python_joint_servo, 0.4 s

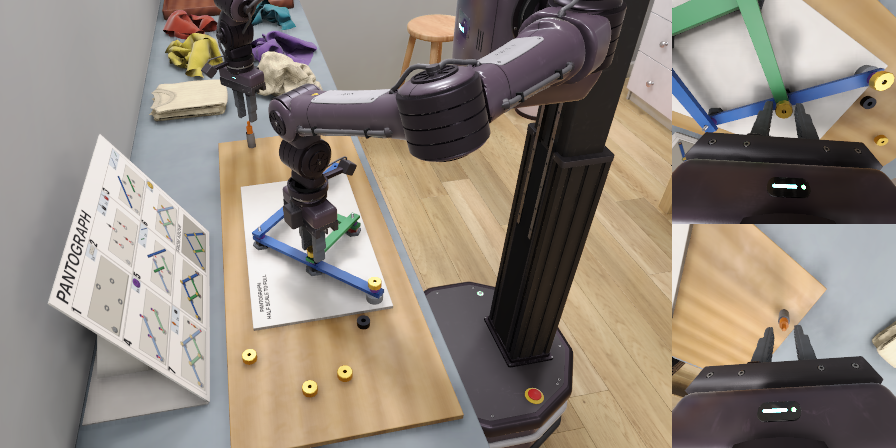R joints 100 44 -124 75 -65 14 81, 557 -344 884, 0 0 -100, 65 -76 0, 29. L joints 89 36 -109 98 -70 -3 -6, 467 156 854, 0 0 -100, -40 92 0, 31. Torso joints 747. Base. Camera 540 924 1541, -12 -77 -63, -98 18 -3
right.servo_j([1.748, 0.776, -2.162, 1.307, -1.141, 0.238, 1.411])
right.gripper.move(0.029)
left.servo_j([1.555, 0.630, -1.909, 1.703, -1.226, -0.058, -0.100])
left.gripper.move(0.031)
torso.move(0.747)
base.move(0.000, 0.000, 0.000)

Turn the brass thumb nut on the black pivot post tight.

right.servo_j([1.751, 0.777, -2.161, 1.308, -1.143, 0.239, 1.411])
left.servo_j([1.485, 0.647, -1.810, 1.694, -1.287, -0.108, 0.712])
